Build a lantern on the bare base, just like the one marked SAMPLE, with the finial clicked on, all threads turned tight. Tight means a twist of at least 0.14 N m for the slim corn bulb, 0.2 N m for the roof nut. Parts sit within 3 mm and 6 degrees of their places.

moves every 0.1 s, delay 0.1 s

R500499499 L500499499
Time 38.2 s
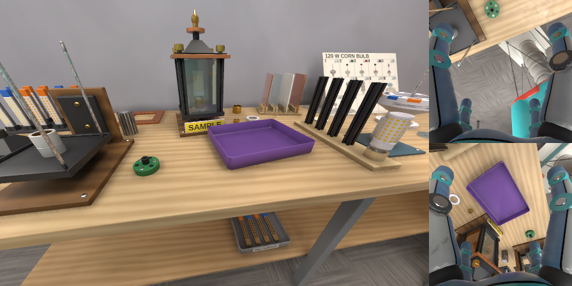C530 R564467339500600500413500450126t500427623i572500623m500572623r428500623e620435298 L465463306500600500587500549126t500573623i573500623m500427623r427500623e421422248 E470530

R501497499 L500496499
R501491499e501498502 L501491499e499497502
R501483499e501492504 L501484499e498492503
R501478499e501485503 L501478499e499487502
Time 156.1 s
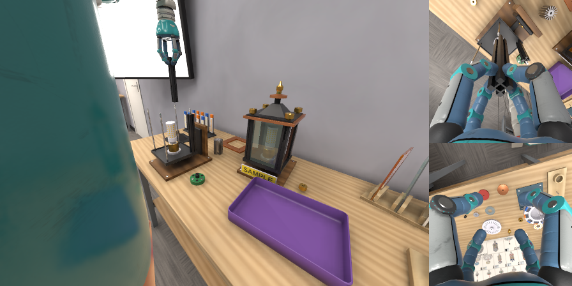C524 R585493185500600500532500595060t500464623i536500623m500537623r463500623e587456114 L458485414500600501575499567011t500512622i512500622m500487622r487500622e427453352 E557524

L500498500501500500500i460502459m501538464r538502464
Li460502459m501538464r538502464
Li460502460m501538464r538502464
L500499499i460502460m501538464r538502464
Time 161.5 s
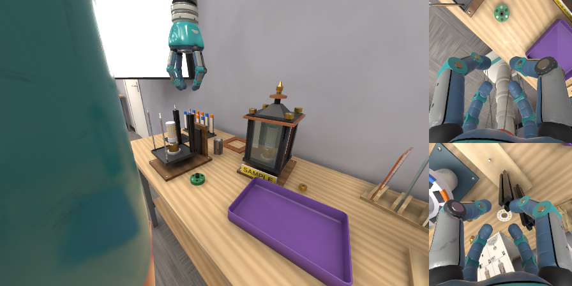C524 R603540277500600500574500567035t500476623i524500623m500524623r476500623e596482205 L488501345500600501575500567035t500524623i524500623m500475623r476500623e416444342 E557524

L520486455e528523526
L519487457499499500500
L516489464
L511492474
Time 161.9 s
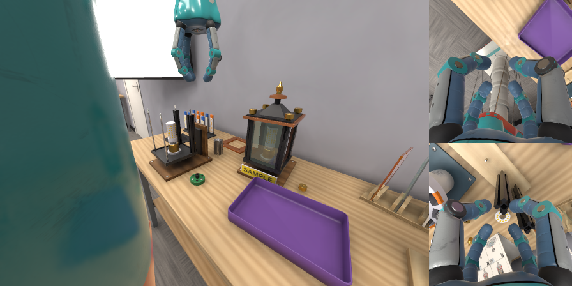C524 R603540277500600500574500567035t500476623i524500623m500524623r476500623e596482205 L496496328499600500575500567035t500524623i524500623m500475623r476500623e430454353 E557524

L505495485500500500500
hold
hold
hold
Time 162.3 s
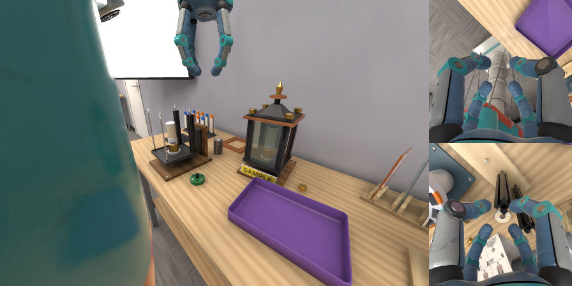C524 R603540277500600500574500567035t500476623i524500623m500524623r476500623e596482205 L498495322499600500574500567035t500524623i524500623m500475623r476500623e435455355 E557524

R497508501t500504500i496500500m500496500r504500500
R495517503t500505500i495500500m500495500r505500500
R496521502t500505500i495500500m500495500r505500500
R498519501t500505500i495500500m500495500r505500500
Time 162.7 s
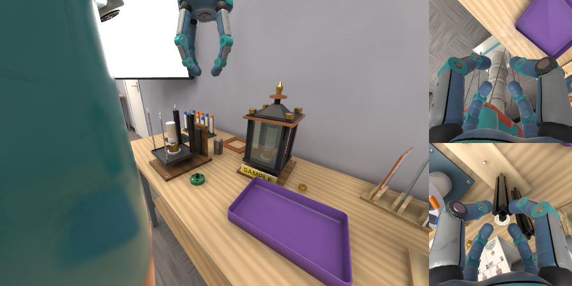C524 R602545278500600500574500567028t500480623i520500623m500521623r479500623e595486206 L498495322499600500574501567035t500524623i524500623m500475623r476500623e434455355 E557524

R499511500t500505500i495500500m500495500r505500500
Rt500505500i495500500m500495500r505500500
Rt500505500i495500500m500494500r505500500
Rt500503500i494500500m500494500r505500500
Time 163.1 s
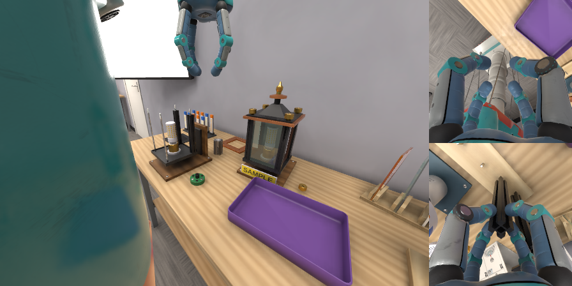C524 R602550278500600500574500567017t500485624i515500624m500516624r484500624e594488206 L498495322499600500574501567035t500524623i524500623m500475623r476500623e434455355 E557524

Rt500501499i498500499m500497499r502500499
Rt500514492i480500488m500480488r519500489
Rt500526482i465500471m500465471r534500472
R500497499t500532474i459500458m500459458r541500459
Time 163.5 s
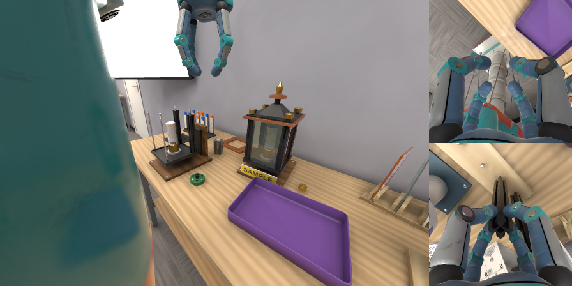C524 R602550278500600500574500567012t500487623i513500623m500513623r487500622e594488206 L498495322499600500574501567035t500524623i524500623m500475623r476500623e434455355 E557524

R499492499i460500460m500460460r540500461
R499486500r539500462
R500482500i461500462
R500480499
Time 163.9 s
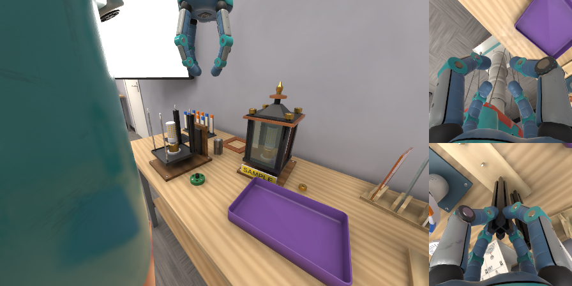C524 R602545278500600500574500567011t500488622i512500622m500513622r488500622e595485206 L498495322499600500574501567035t500524623i524500623m500475623r476500623e434455355 E557524

R499480499
R498481500
R499488500
R500495499
